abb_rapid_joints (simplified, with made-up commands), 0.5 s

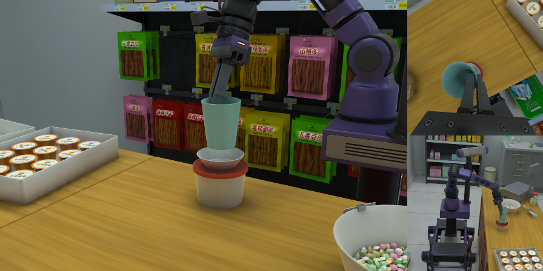R joints 4 38 84 118 -56 46 -126, 240 433 181, 11 35 -93, 81 -57 -12, 5. Torso joints 70. Camera -136 1118 361, 48 -83 -29, -87 -50 0
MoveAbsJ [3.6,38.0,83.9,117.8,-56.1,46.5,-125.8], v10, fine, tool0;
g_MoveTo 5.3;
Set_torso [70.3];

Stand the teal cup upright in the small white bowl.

MoveAbsJ [0.1,38.4,78.8,119.6,-60.3,42.5,-122.2], v60, fine, tool0;
g_MoveTo 0.0;
